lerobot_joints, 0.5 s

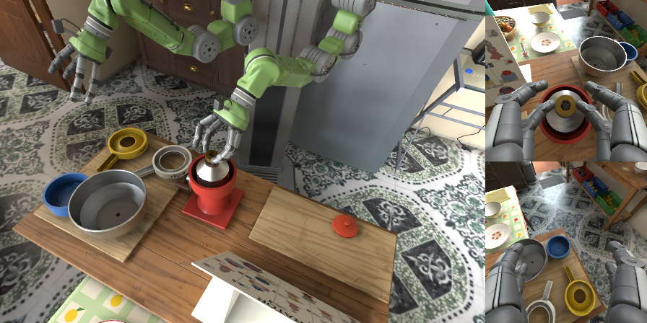R joints 44 -21 94 62 35 -109 125, 463 -568 360, 51 -49 -71, -70 -72 0, 126, tips 18 -74 147, 18 74 147, -18 74 147, -18 -74 147. L joints -38 -8 80 45 25 -83 112, 564 -189 260, 55 -46 -69, -65 -76 0, 56, tips 18 36 146, 18 -36 147, -18 -24 150, -18 23 149. Torso joints 733. Base. Camera 1051 -93 807, -65 -1 -76, -8 100 5
{"right_j1.pos": 44.2, "right_j2.pos": -20.8, "right_j3.pos": 94.3, "right_j4.pos": 61.6, "right_j5.pos": 35.5, "right_j6.pos": -109.4, "right_j7.pos": 125.2, "right_grip.pos": 100, "right_thumb_x.pos": 18.4, "right_thumb_y.pos": -73.9, "right_thumb_z.pos": 146.7, "right_index_x.pos": 18.4, "right_index_y.pos": 73.7, "right_index_z.pos": 146.7, "right_middle_x.pos": -18.4, "right_middle_y.pos": 73.8, "right_middle_z.pos": 146.7, "right_ring_x.pos": -18.4, "right_ring_y.pos": -73.7, "right_ring_z.pos": 146.7, "left_j1.pos": -38.1, "left_j2.pos": -8.4, "left_j3.pos": 80.0, "left_j4.pos": 44.7, "left_j5.pos": 25.4, "left_j6.pos": -83.1, "left_j7.pos": 111.7, "left_grip.pos": 44, "left_thumb_x.pos": 18.4, "left_thumb_y.pos": 35.6, "left_thumb_z.pos": 146.5, "left_index_x.pos": 18.4, "left_index_y.pos": -36.0, "left_index_z.pos": 146.6, "left_middle_x.pos": -18.4, "left_middle_y.pos": -24.0, "left_middle_z.pos": 149.6, "left_ring_x.pos": -18.4, "left_ring_y.pos": 23.1, "left_ring_z.pos": 149.3, "t1.pos": 732.8, "forward.pos": 0.0, "left.pos": 0.0, "turn_left.pos": 0.0}

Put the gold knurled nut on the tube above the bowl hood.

{"right_j1.pos": 44.2, "right_j2.pos": -20.8, "right_j3.pos": 94.3, "right_j4.pos": 61.5, "right_j5.pos": 35.5, "right_j6.pos": -109.3, "right_j7.pos": 125.2, "right_grip.pos": 100, "right_thumb_x.pos": 18.4, "right_thumb_y.pos": -73.8, "right_thumb_z.pos": 146.7, "right_index_x.pos": 18.4, "right_index_y.pos": 73.6, "right_index_z.pos": 146.7, "right_middle_x.pos": -18.4, "right_middle_y.pos": 73.6, "right_middle_z.pos": 146.7, "right_ring_x.pos": -18.4, "right_ring_y.pos": -73.6, "right_ring_z.pos": 146.7, "left_j1.pos": -38.2, "left_j2.pos": -8.1, "left_j3.pos": 79.7, "left_j4.pos": 44.2, "left_j5.pos": 25.2, "left_j6.pos": -83.0, "left_j7.pos": 112.4, "left_grip.pos": 43, "left_thumb_x.pos": 18.4, "left_thumb_y.pos": 35.0, "left_thumb_z.pos": 146.4, "left_index_x.pos": 18.4, "left_index_y.pos": -35.0, "left_index_z.pos": 146.6, "left_middle_x.pos": -18.4, "left_middle_y.pos": -22.9, "left_middle_z.pos": 149.6, "left_ring_x.pos": -18.4, "left_ring_y.pos": 22.2, "left_ring_z.pos": 149.3, "t1.pos": 732.8, "forward.pos": 0.0, "left.pos": -0.1, "turn_left.pos": 0.0}
